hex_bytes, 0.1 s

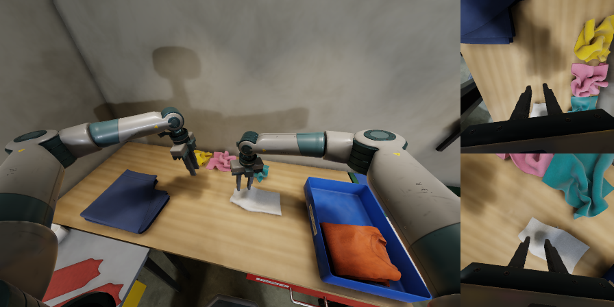R 63 591 443, -3 100 1, 98 2 18, 39. L -163 518 485, 16 99 -3, 17 0 99, 30. Base. Camera 679, 0 65 76, 100 0 0

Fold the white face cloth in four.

7D289F7DB7FF801739B827AD811834800800800C3E800800800
